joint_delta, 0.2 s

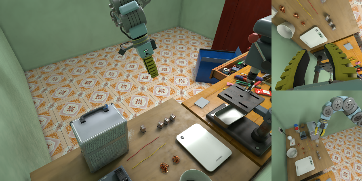R joints 93 27 -35 10 11 -38 -89, 660 -365 364, 36 18 -91, -88 38 -27, 38. Torso joints 292. Base. Camera 1109 -744 768, -64 42 -65, 56 83 -1

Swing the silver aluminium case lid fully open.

R542476499511462498533499
